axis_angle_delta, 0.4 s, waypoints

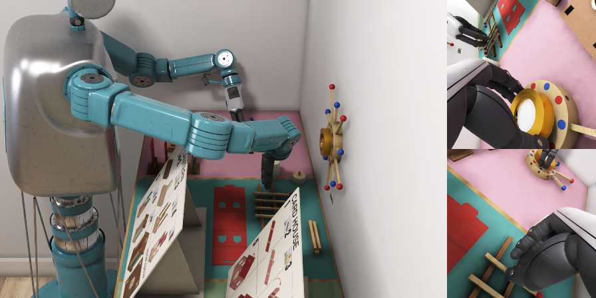R 530 -242 52, -11 -11 -99, 29 95 -14, 12, tips 15 33 124, 21 60 126, 4 61 125. L 568 99 40, 24 -6 -97, 19 98 -2, 62, tips 16 -7 125, 22 -85 125, 4 -84 125. Base. Camera -50 -1600 1067, 27 81 -52, 95 -31 1

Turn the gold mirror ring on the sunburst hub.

right position: -0.1 -0.2 -0.8; rotation: -0.67 -0.53 -0.53 0.3; gripper: 1.2; thumb: 0.0 0.0 0.0; index: 0.0 0.0 0.0; middle: 0.0 0.0 0.0
left position: -0.1 0.0 0.0; rotation: 0.08 0.11 -0.99 1.0; gripper: 4.7; thumb: 0.0 -2.2 -0.2; index: -0.1 1.5 -0.1; middle: 0.1 0.7 -0.1
base: 0.0 0.0 0.0
